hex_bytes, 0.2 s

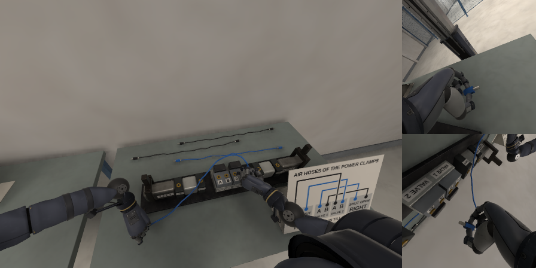R 202 559 348, 8 10 99, -99 8 7, 3, tips 15 34 106, 18 58 108, 6 45 63, -10 43 56, -22 41 51. L -248 707 136, 0 100 -3, -60 2 80, 2, tips 17 -34 105, 20 -57 108, 6 -45 64, -10 -43 57, -22 -41 52. Base. Camera 746, 0 71 70, 100 0 0

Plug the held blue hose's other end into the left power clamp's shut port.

8157F081E831821821FFF8008008008008008008008008008008008008008008007BF8186618255907C2FF5800800800800800800800800800800800800800800800800800800
